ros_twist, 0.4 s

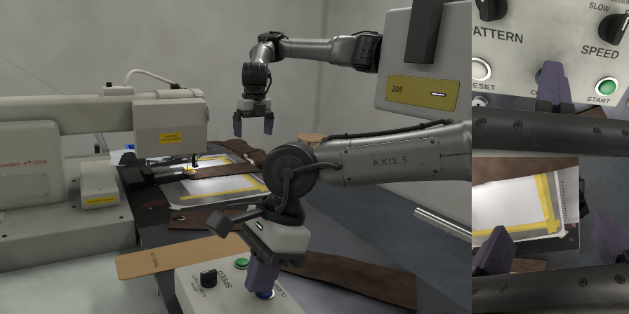R 389 -323 149, 0 0 -100, -100 -1 0, 94. L 659 256 70, 25 0 -97, 0 -100 0, 0. Camera 869 638 390, -39 -88 -29, -92 40 2

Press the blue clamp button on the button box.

right_twist: {linear: {x: 0.000, y: 0.000, z: 0.000}, angular: {x: 0.00, y: 0.00, z: 0.00}}
right_gripper: {position: 0.094}
left_twist: {linear: {x: 0.000, y: 0.000, z: -0.002}, angular: {x: 0.00, y: 0.00, z: 0.00}}
left_gripper: {position: 0.000}
